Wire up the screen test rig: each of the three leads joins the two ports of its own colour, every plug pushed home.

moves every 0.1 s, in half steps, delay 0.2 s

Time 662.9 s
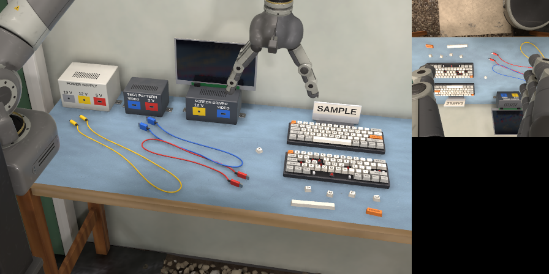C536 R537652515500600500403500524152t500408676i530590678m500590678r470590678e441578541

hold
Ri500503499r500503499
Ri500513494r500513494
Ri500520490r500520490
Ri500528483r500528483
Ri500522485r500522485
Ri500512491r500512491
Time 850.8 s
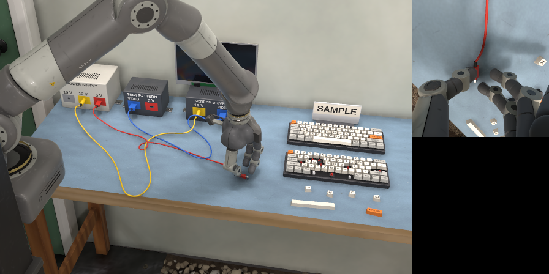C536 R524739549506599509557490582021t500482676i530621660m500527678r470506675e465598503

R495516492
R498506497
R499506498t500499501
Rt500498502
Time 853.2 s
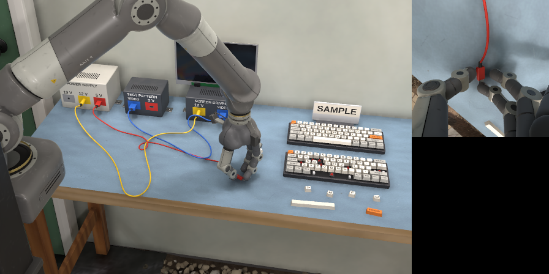C536 R521741546501600501572499570023t500481675i530621660m500527678r470506675e464599508

R499510498500498500500
R500508500
R498508501r500501501
R498510501
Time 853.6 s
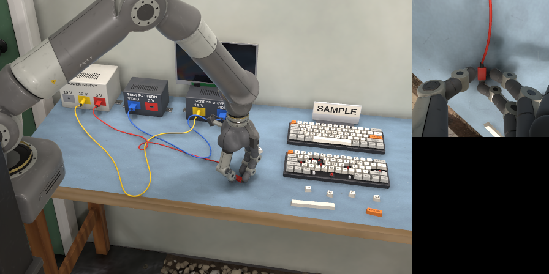C536 R521742545501600501569499572023t500481675i530621660m500527678r470505675e465599507

Rr500503503
Rr500506504
Rt500501501r500508505
Rr500510505
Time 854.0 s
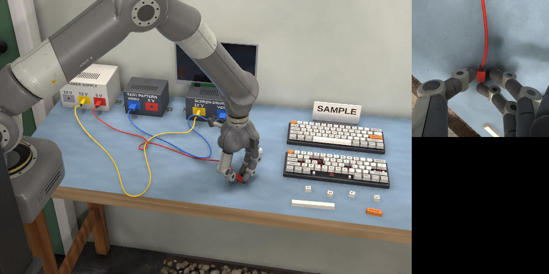C536 R521742545502600501569498572023t500481675i530621660m500527678r470504674e465600508

Rt500511498m500490500r500512506
Rt500516496m500482494r500513506
Rt500524491m500482493r500514506
Rt500526489m500482493
Rt500527487m500482493r500509503
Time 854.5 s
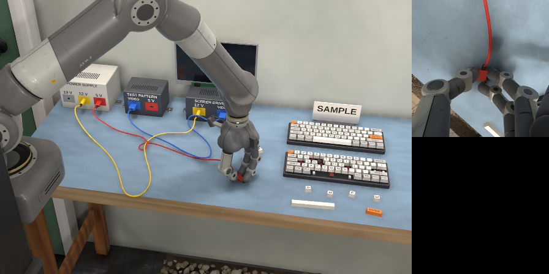C536 R521742545502600500569498572011t500488675i530621660m500521677r470507676e465600508

Rt500526486r500505502
Rt500523485r500501501
Rt500520486r500496500
hold
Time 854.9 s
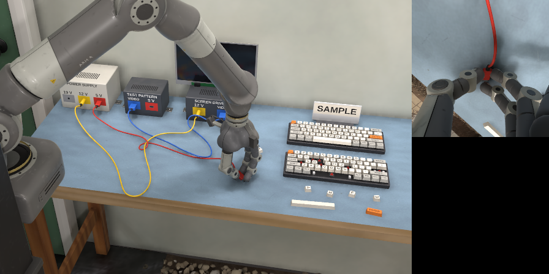C536 R521742545502600501569498572009t500495674i530621660m500528678r470511677e465599508

hold
hold
hold
Rt500489505m500499500r500503501
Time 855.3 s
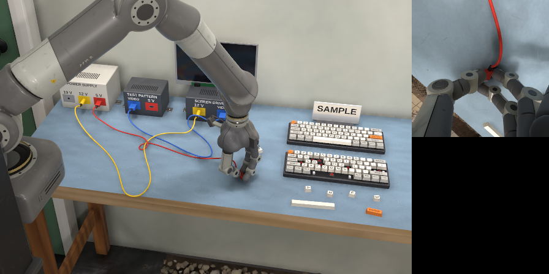C536 R521742545502600501569498572009t500499670i530621660m500531678r470504675e465599508

Rt500480509m500499500r500507502
Rt500473511r500510503
hold
Rt500486505
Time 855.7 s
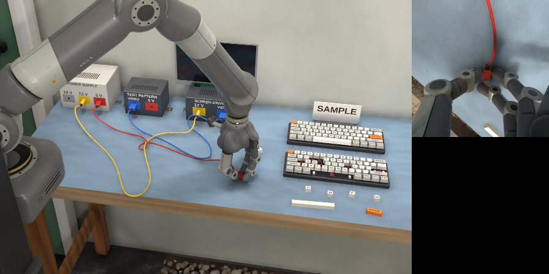C536 R521743546502600501569498572017t500489675i530621660m500530678r470506675e465600508

Rt500494502r500499500
Rt500502498r500493498
Rt500508495r500489496
Rt500513492r500494498
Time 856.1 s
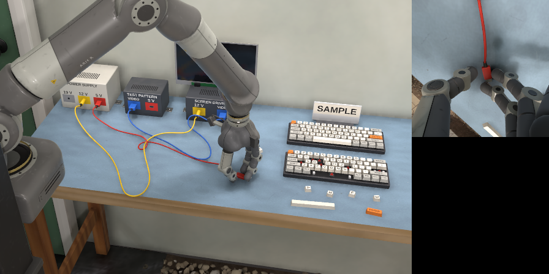C536 R521742546501600501569499572023t500484678i530621660m500530678r470511677e465600508

Rt500516491r500499500
Rt500508497r500503501
Rt500498503
Rt500493505
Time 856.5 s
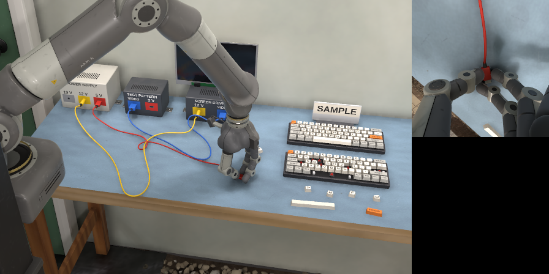C536 R521743546501600501569498572009t500497670i530621660m500529678r470504675e465600508

R497498499t500490506
R497492499t500487506
R500488500500496500500t500494503
R502486503500490500500t500499500
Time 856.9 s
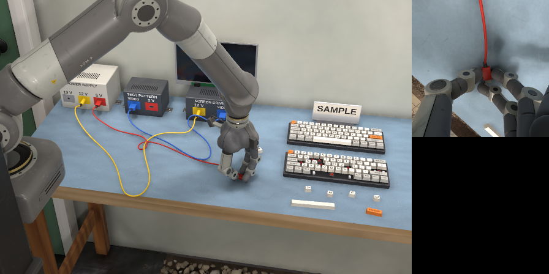C536 R520742545501600501569499572016t500490675i530621660m500530678r470506675e465600508

R503492505500480500500t500503498e506502487
R505498508500474500500
R506500506500476500500t500502499
R503500505500482500500
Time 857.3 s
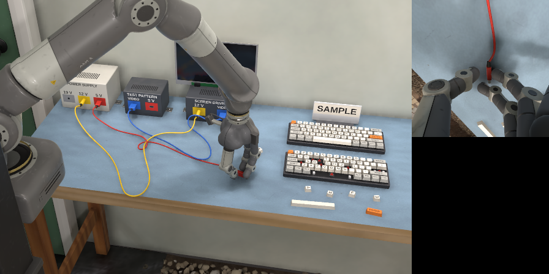C536 R521740546501600501561499579019t500487676i530621660m500530678r470506675e465599506

R501500502t500501500
R501500502500498500500
hold
R500500500
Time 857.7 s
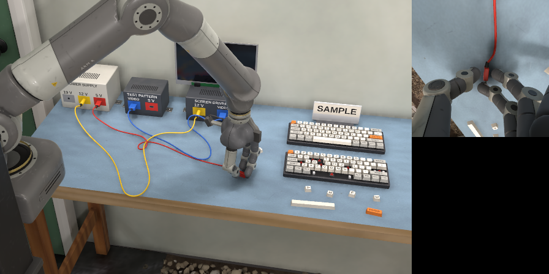C536 R522740547501600501552499586018t500489675i530621660m500530678r470506675e466600505

Rt500490501m500497500
hold
hold
Rt500496500
hold
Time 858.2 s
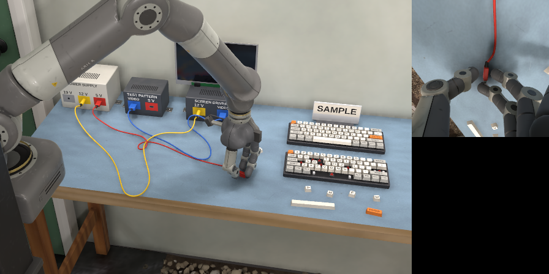C536 R522740547501600501552499586022t500483676i530621660m500528678r470506675e466600505

hold
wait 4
R500490500
R501480502502502499500
R505482508508506495500
